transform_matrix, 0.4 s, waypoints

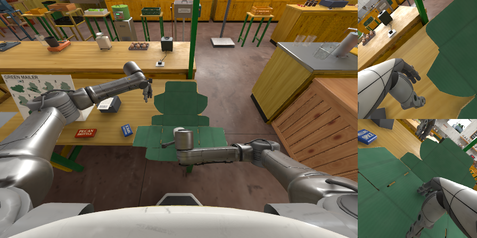R 460 10 822, -5 -1 -100, 99 14 -5, 104, tips 9 -10 133, 25 112 135, 6 112 136, -11 113 131. L 746 212 912, -25 2 -97, -96 11 25, 46, tips 13 -20 134, 25 -82 136, 6 -82 135, -11 -82 131. Base. Head 0 52. Camera 129 2 1463, 62 0 -78, 0 -100 0
right matrix: -0.142 0.988 -0.054 0.460 0.990 0.141 -0.009 0.010 -0.001 -0.055 -0.998 0.822; gripper: 0.104; thumb: 0.009 -0.010 0.133; index: 0.025 0.112 0.135; middle: 0.006 0.112 0.136; ring: -0.011 0.113 0.131
left matrix: -0.112 -0.961 -0.252 0.746 -0.994 0.110 0.024 0.212 0.005 0.253 -0.968 0.912; gripper: 0.046; thumb: 0.013 -0.020 0.134; index: 0.025 -0.082 0.136; middle: 0.006 -0.082 0.135; ring: -0.011 -0.082 0.131
base: 0.000 0.000 0.000
head: 0.001 0.899

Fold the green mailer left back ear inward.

right matrix: -0.147 0.986 -0.072 0.459 0.989 0.147 -0.008 0.008 0.003 -0.073 -0.997 0.815; middle: 0.009 0.119 0.136
left matrix: -0.112 -0.962 -0.250 0.733 -0.994 0.109 0.026 0.212 0.002 0.252 -0.968 0.903; gripper: 0.045; thumb: 0.013 -0.019 0.134; middle: 0.006 -0.081 0.135
base: 0.000 0.000 0.001
head: 0.003 0.899
